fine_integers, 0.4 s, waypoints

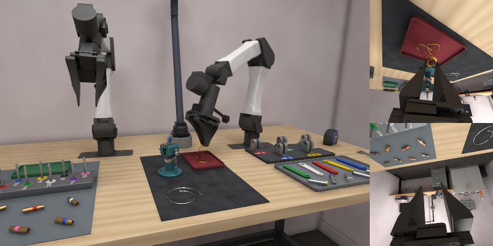R 330 -299 1055, 65 0 -76, -8 99 -7, 39. L 201 55 889, 26 -34 -90, 89 45 8, 20. Camera 984 -165 1132, -96 18 -21, 18 98 0
32955,-29869,105549,-1238,24326,-499,3900,20128,5518,88923,14397,23106,-2195,1977

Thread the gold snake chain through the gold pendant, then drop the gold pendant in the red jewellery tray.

32952,-29870,105548,-1247,24326,-501,3900,20007,5836,85346,14794,23728,-1696,1681
